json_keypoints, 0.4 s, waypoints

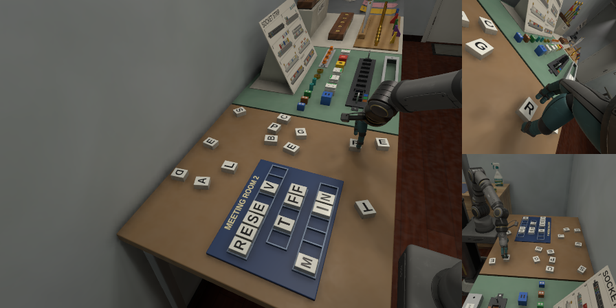R 330 -346 44, 0 1 -100, 16 -99 -1, 51, tips 13 8 104, 18 71 105, 4 71 105. Base. Camera 360 379 556, 37 -67 -65, -90 -43 -6
{"arm": {"points": [329.9, -347.0, 164.1, 324.8, -310.9, 44.5, 336.0, -380.9, 43.8], "thumb": [12.9, 7.6, 104.5], "index": [17.9, 71.2, 105.4], "middle": [3.7, 70.9, 105.0]}, "base": [0.0, 0.0, 0.000]}

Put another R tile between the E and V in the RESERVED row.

{"arm": {"points": [332.3, -356.0, 162.1, 328.5, -320.5, 42.2, 337.4, -391.0, 42.1], "thumb": [13.0, 7.3, 104.5], "index": [17.9, 70.5, 105.4], "middle": [3.7, 71.1, 105.0]}, "base": [0.0, 0.1, 0.000]}
